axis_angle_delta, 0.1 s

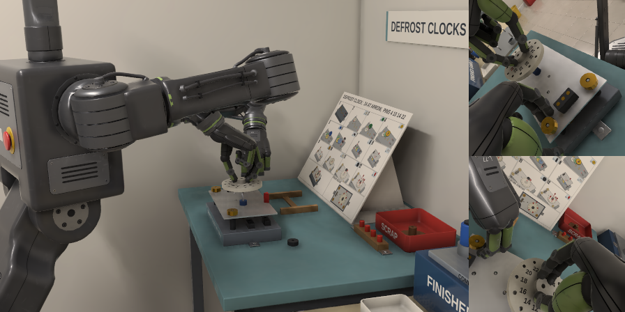R 456 5 133, 4 -1 -100, 87 -50 4, 16, tips 15 31 124, 23 61 125, 6 61 126, -10 43 56, -22 42 51. L 549 101 78, 1 -1 -100, 62 79 0, 42, tips 14 -16 124, 24 -74 125, 7 -72 125, -10 -40 65, -22 -39 57. Base. Camera -306 -1091 514, 55 80 -24, 82 -57 -3

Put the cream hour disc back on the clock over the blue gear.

right position: 0.1 0.1 0.0; rotation: -0.21 -0.64 -0.74 0.5; gripper: 0.1; thumb: 0.1 1.6 -0.5; index: -0.1 -0.7 -0.2; middle: 0.0 -1.0 -0.4; ring: 0.0 0.0 0.0; little: 0.1 -0.1 0.0
left position: -0.1 0.0 0.0; rotation: -0.05 0.07 1.00 1.0; gripper: 3.9; thumb: 0.1 -0.4 0.0; index: 0.0 0.1 0.0; middle: -0.1 0.0 0.0; ring: 0.0 0.0 0.0; little: 0.1 0.0 0.1
base: 0.0 0.0 0.0
